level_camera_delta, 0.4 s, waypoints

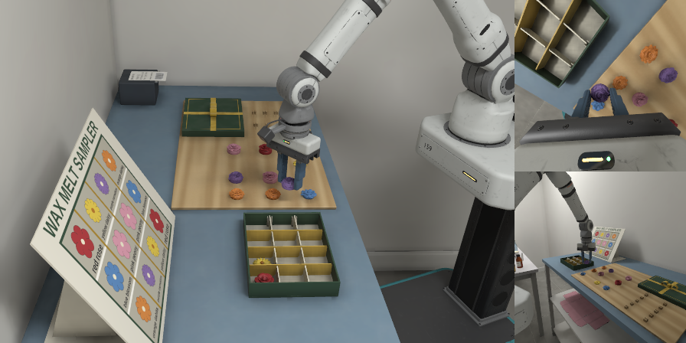R 102 645 1042, 1 100 1, -75 0 66, 35. Base. Camera 721, 2 51 86, 100 -4 0

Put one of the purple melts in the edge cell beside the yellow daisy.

R457502395499500500498 B500500500
